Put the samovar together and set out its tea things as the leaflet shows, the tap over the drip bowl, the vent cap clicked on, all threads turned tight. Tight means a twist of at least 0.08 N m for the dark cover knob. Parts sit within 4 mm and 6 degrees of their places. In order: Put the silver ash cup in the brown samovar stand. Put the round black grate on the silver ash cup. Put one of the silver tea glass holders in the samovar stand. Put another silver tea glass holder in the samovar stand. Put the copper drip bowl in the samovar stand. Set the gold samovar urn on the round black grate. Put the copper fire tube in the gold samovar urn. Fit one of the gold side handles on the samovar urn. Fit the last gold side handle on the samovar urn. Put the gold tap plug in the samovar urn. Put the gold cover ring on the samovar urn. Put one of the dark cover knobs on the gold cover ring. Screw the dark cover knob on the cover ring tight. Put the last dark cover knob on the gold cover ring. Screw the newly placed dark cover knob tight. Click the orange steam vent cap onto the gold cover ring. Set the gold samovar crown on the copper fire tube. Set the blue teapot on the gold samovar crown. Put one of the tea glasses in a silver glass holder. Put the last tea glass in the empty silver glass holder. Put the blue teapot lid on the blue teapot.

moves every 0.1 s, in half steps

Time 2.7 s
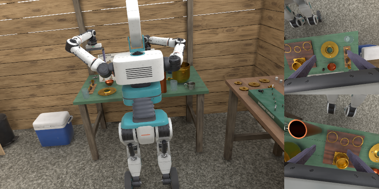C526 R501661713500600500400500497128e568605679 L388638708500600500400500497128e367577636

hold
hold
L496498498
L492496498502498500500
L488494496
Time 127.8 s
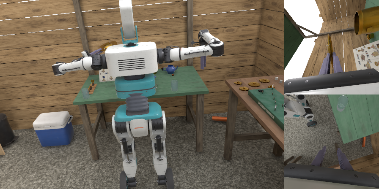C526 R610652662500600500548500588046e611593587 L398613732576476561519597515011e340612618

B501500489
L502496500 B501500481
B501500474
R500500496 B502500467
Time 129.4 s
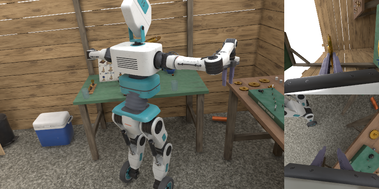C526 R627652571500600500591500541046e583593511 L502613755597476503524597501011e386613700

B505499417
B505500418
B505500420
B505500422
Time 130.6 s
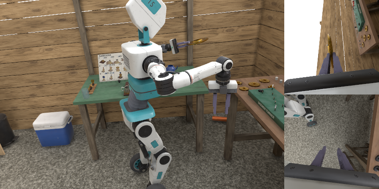C526 R590652492500600500598500481046e518593468 L594613715581476446520597487011e470612736

L500498502 B502500470
B501500477
R500500500 L498496502 B501500484
R502500502 L498496502 B500500492
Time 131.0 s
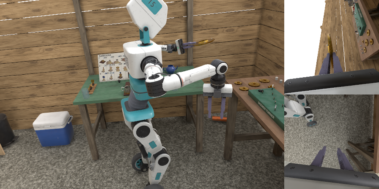C526 R581652483500600500596500472046e508593465 L605613705576476439519597486011e481612737

B503500498
L498498502496500498500 B510500501
L500498500 B519500500
B528500500
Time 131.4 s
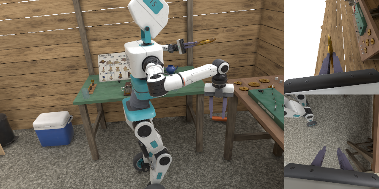C526 R585652484500600500596500472046e512593466 L608612706575476439519597485011e485612738

B537500499
B546500499
B553500499
B558500500
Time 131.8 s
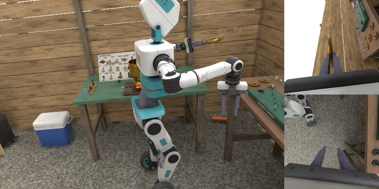C526 R603652488500600500596500472046e531593471 L627613710575476439519597485011e504612742

B562500499
B566500499
B568500499
B568500499
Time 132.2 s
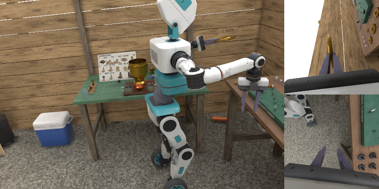C526 R631652494500600500596500472046e558593477 L655613716575476439518597485011e532612749

B568500499
B566500499
B562500499
B558500500
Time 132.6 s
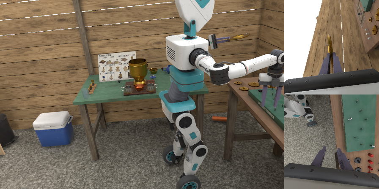C526 R656652499500600500596500471046e586593483 L681613721575476438518597484011e561612755

B552500500
B545500499
B537500499
B529500500
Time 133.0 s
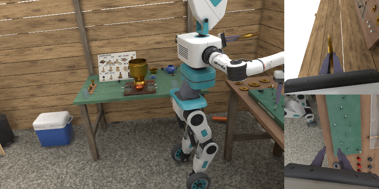C526 R677652504500600500596500471046e606593487 L703613726575476438518597484011e581612759

B520500500
B511500500
hold
hold
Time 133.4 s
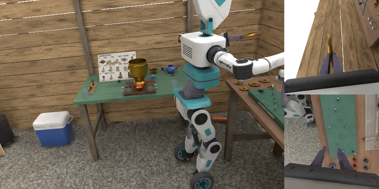C526 R684652505500600500596500471046e612593489 L710613727575476438518597484011e586612761

hold
hold
hold
L492508500500502500500
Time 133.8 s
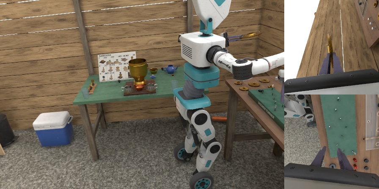C526 R684652505500600500596500471046e611593489 L709613727575476438518597484011e586612761

L482520502502506502500
L466540504508512504500
L450558507514516504500
L436572507520522508500
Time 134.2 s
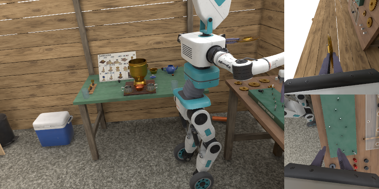C526 R684652505500600500596500471046e611593489 L704620728571482432514598489011e584611761

L426582507526528510500
L424588509532534512500
L426592513536536512500
L432594521540534514500
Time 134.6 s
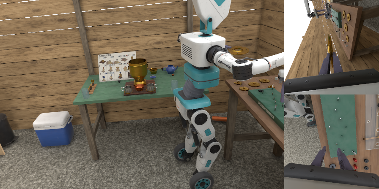C526 R684652505500600500596500471046e611593489 L688638730553506416504599510011e586612761

L438596531544534516500
L448594543548532513500
L461590550550530511500
L471584558552528509500
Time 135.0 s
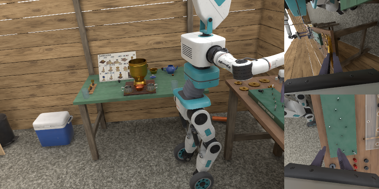C526 R684652505500600500596500471046e611593489 L675660737528543414499589545011e593613760

L477578566552528507500
L483572572552528503500
L489564574552530499500
L491556574550534495500
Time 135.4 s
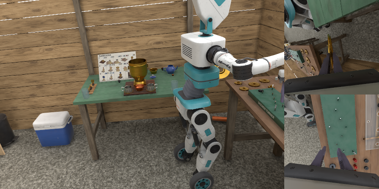C526 R684652505500600500596500471046e611593489 L669678754505580440510560580011e601613759

L493550572548538493500
L497544570546542490500
L499538566542544490500
L497530556534542492500
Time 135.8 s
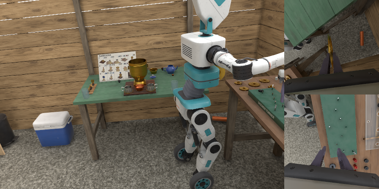C526 R684652505500600500596500471046e611593489 L668688768497595468535531588011e603612759

L496522542526538494500
L496514528518528494500
L498508514510518496500
L498502506504508500500
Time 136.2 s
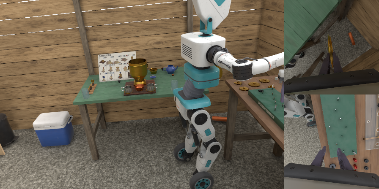C526 R684652505500600500596500471046e611593489 L667693777496599488559512580011e601612759

hold
hold
hold
L500496500500500502500
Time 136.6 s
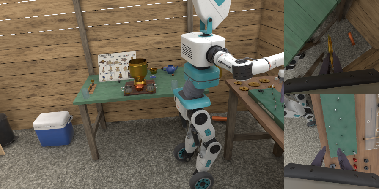C526 R684652505500600500596500471046e611593489 L667693777495599489559512580011e601612759

hold
hold
B502500500
B505500500
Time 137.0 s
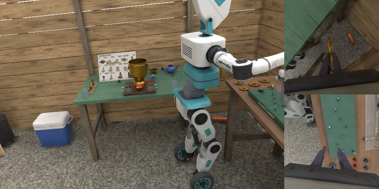C526 R684652505500600500596500471046e612593489 L667693777494599489559512580011e602612759

B508500500
L502498498 B509500500
B508500500
B506500500
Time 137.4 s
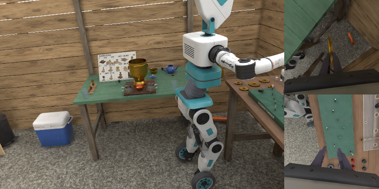C526 R688652506500600500596500471046e615593490 L671693778494599489559513580011e606612760

hold
hold
hold
hold
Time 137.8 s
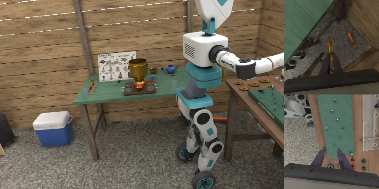C526 R688652506500600500596500471046e616593490 L671693778494599489559513580011e606612760

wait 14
B500500499
B500500491
B500500478
R498500498 L502496498 B500500463
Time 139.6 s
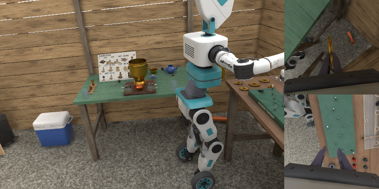C526 R686652505500600500595500469046e612593489 L674693777494599489561513579011e610612759

B500500450
R498500498 L502496496 B500500440
R498500498 L502496498 B500500433
B500500429
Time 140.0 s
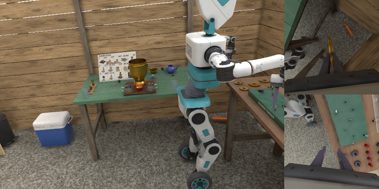C526 R662652489500600500588500452046e587593487 L702693758492599490574513566011e634612754

B500500428
L500498498 B500500430
B500500435
B500500444
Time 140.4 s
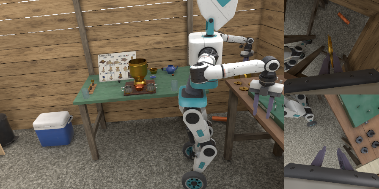C526 R632652477500600500576500435046e559593491 L728693731490599492586513549011e661612741

L498496502 B500500456
B500500469
R502500500 B500500483
R504500500 L498498504 B503500500
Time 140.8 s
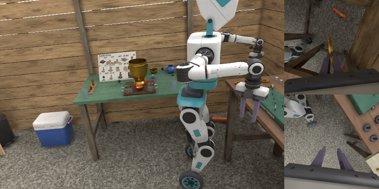C526 R617652473500600500569500427046e546593495 L738693717489599493591513540011e672612734

B510500519
B520501538
R504502500 L500498502 B528501552
B532502558
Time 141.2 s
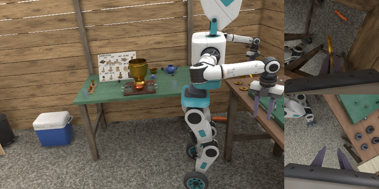C526 R634652474500600500574500433046e566593489 L735693727490599492588512547011e668612740

R502500500 B530502556
B525501547
B516500531
R494500498 B506500511
